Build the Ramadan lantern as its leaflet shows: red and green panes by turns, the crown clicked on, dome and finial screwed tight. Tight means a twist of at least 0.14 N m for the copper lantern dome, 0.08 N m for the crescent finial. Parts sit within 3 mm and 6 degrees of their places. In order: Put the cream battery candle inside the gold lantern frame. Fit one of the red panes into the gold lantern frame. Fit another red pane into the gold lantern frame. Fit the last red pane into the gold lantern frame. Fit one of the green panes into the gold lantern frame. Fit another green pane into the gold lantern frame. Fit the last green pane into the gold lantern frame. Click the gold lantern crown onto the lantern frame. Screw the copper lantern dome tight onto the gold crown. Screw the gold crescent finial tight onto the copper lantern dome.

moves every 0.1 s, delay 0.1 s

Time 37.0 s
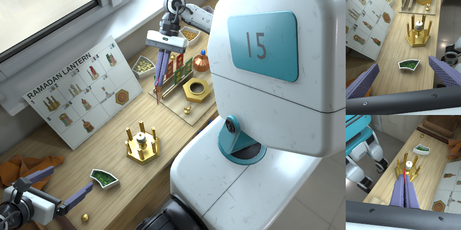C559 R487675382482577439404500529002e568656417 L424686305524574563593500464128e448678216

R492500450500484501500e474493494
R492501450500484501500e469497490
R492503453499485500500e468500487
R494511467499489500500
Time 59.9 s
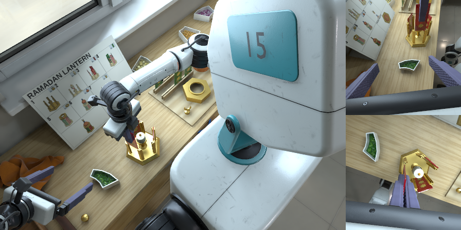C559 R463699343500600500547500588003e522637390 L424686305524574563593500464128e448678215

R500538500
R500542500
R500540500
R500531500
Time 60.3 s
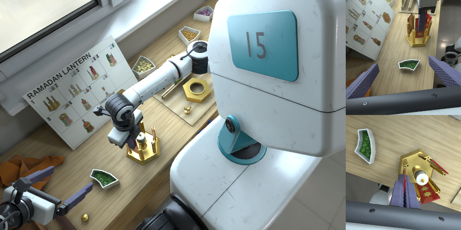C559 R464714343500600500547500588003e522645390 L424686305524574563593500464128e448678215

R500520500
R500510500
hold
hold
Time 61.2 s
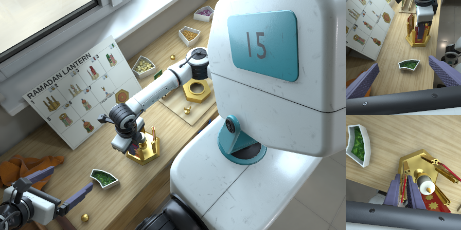C559 R464725343500600500547500589012e522650389 L424686305524574563593500464128e448678215

R500479500
R500465501
R500455500
R501453505500498501500
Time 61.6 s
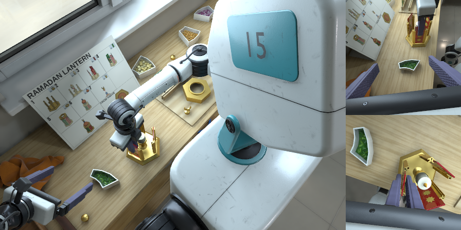C559 R464713343500600500547500588013e522643391 L424686305524574563593500464128e448678215

R503458515500494503500
R505471525499490505504
R506487533498486507500
R507497536498485509500
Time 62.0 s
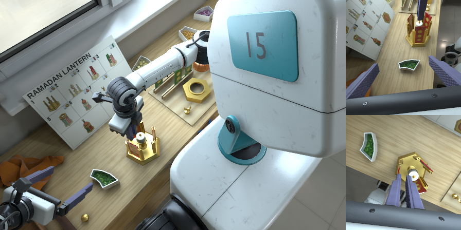C559 R465698349495600499539503592013e527637396 L424686305524574563593500464128e448678215

R508500537498485509500
R507500537499485508500
R507501536499485508500
R508501536498484509500
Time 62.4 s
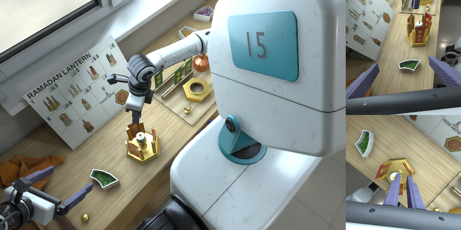C559 R468697365482598494516509598017e543639409 L424686305524574563593500464128e448678215

R508500537498484509500
R508500537499485509505
R507500535499485508500
R508500535499485508503
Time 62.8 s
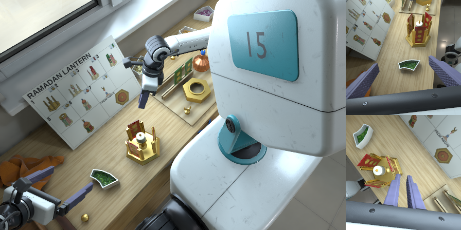C559 R471698382471595486491512599017e560644417 L424686305524574563593500464128e448678215

R508500536498484509500
R508500536498484509500
R508500536499485509500
R509500535499485509500
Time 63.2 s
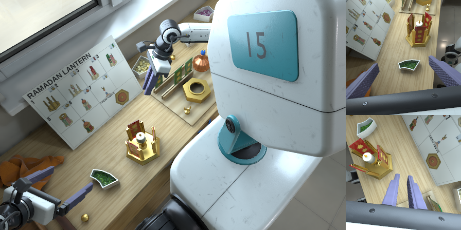C559 R474698397464590475467512593020e573647420 L424686305524574563593500464128e448678215

R509500535499484509500
R509500536499484509503
R508500535499485509500
R509502535499485509504
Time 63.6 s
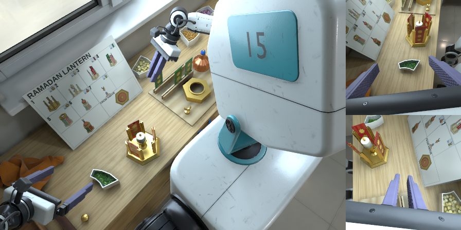C559 R478697413459584464444508583020e579651420 L424686305524574563593500464128e448678215

R509504536499484509500
R507510529499487507500
R504520517500492504500
R502520509501496502500
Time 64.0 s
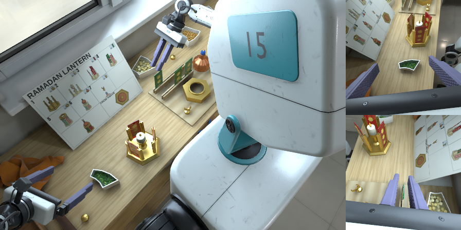C559 R482699427457577453427502568024e574653419 L424686305524574563593500464128e448678215

R501510504
R500502501
hold
hold
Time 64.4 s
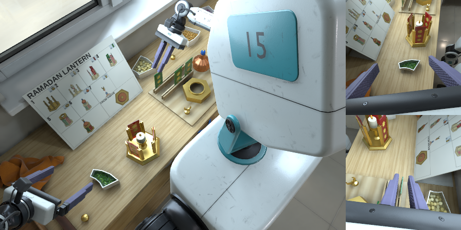C559 R482705430458577452425500566024e572654418 L424686305524574563593500464128e448678215

R501512500
R501524501
R501530501
R500527501
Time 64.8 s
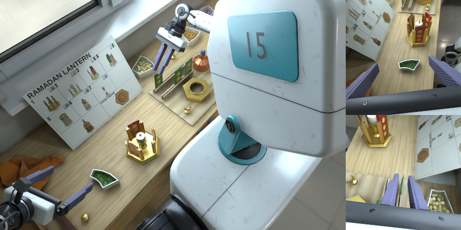C559 R483710430458577452425500566024e571657418 L424686305524574563593500464128e448678215

R500517500
hold
R500500500500500500500
R500500500500500500477
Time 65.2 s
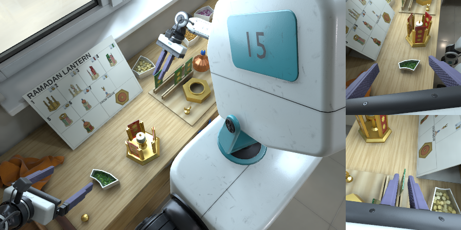C559 R483717430458577452425500566024e570660417 L424686305524574563593500464128e448678215

hold
hold
hold
hold
hold
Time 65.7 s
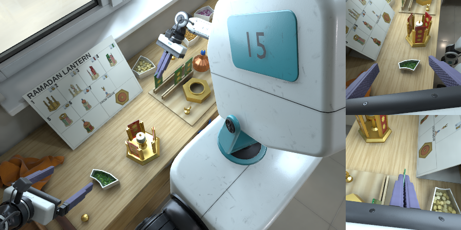C559 R483717430458577452425500566002e570660417 L424686305524574563593500464128e448678215

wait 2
R500487500
R500472500
R500459499
R500452497500499500500
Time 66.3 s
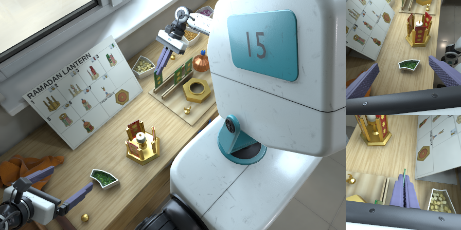C559 R482707430458577452425500566002e572655418 L424686305524574563593500464128e448678215

R497449492499497500500
R495450486499496500500
R492455478500494500500
R489461470500491500500
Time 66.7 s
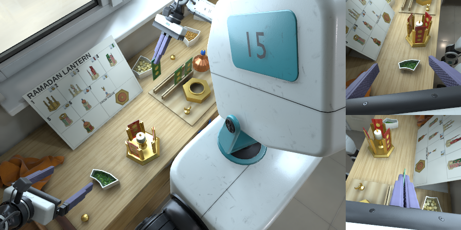C559 R481688425460577450422500563002e571649419 L424686305524574563593500464128e448678215

R486469461499489500500
R485478456499488500500
R484487453500487500500
R483492451500486500500
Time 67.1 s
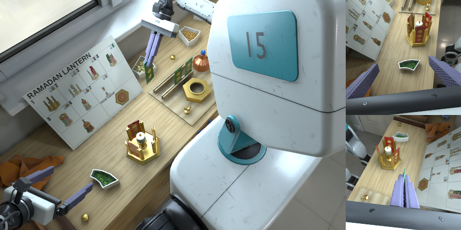C559 R475676408469577444413500549002e564644418 L424686305524574563593500464128e448678215

R483497450500486500500
R483499451499486501500
R483500451499487501500e473498489
R484501451500487500500
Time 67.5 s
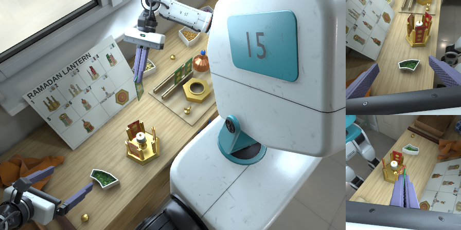C559 R468674386481576438404500529002e553644414 L424686305524574563593500464128e448678215

R483500451500486500500
R483500452500486500500
R483500452500487500500
R484502454500488501500
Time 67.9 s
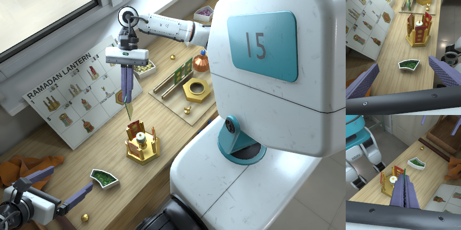C559 R461674365495577436400500508002e539642407 L424686305524574563593500464128e448678215

R489511467500491501500
R494518482500495500500
R497513493
hold
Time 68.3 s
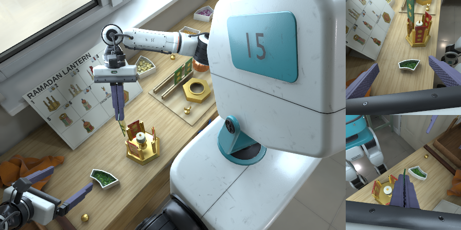C559 R457679352503577436400500496002e529643398 L424686305524574563593500464128e448678215

hold
hold
R500509502
R500517502
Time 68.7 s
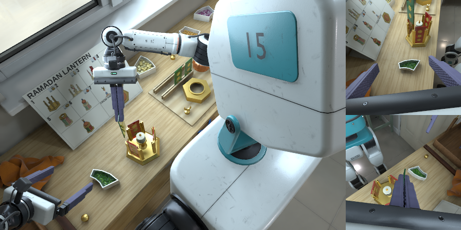C559 R456680352502577436400500497002e528644398 L424686305524574563593500464128e448678215

R501518502
R501515501
R500513500
R500513500
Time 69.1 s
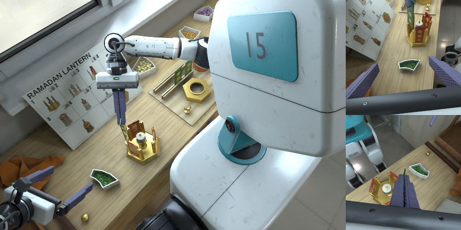C559 R457688353502576436400500497002e529647398 L424686305524574563593500464128e448678215

R500518500
R500524500
R500531500
R500536500
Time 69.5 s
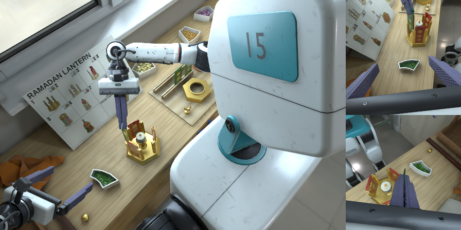C559 R457697353502576436400500497002e530651398 L424686305524574563593500464128e448678215

R500536500
R500533500
R500525500
R500517500
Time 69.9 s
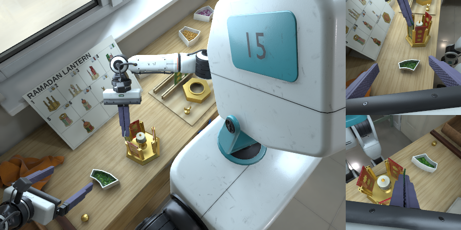C559 R457713353502576435400500497002e530659395 L424686305524574563593500464128e448678215

R500508501
hold
R500501500
hold
R500501500500499500514
R500501500500499500510
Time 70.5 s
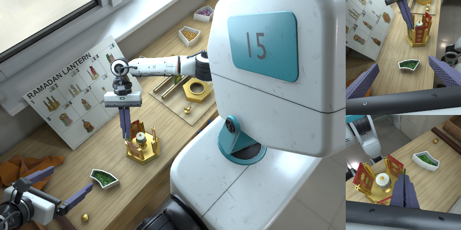C559 R457714353502576436400500497002e530660395 L424686305524574563593500464128e448678215

R500501500500500500500
hold
hold
hold
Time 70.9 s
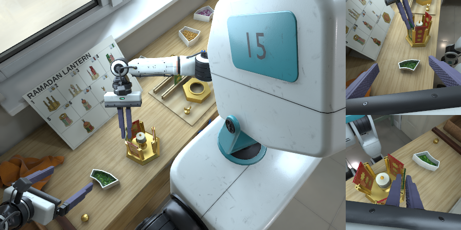C559 R457715353503576436400500496012e530660395 L424686305524574563593500464128e448678215

R500497500
R500487500
R500474501
R503462505500501500500
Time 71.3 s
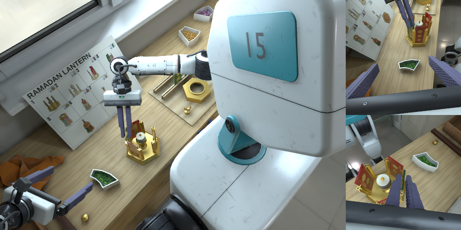C559 R457711353502576436400500496012e530659395 L424686305524574563593500464128e448678215

R507457511500503500505
R515469524500507500500
R522486537500510500503
R526497543499511500500
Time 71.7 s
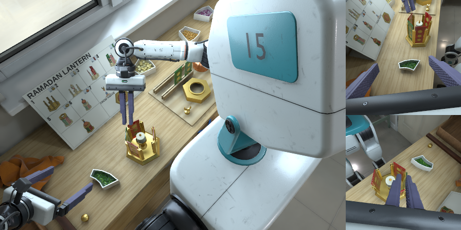C559 R461696360497577436400500504017e536653402 L424686305524574563593500464128e448678215

R527500544499511500500
R527501544500511499500
R527502544500512499500
R526501544499512500500
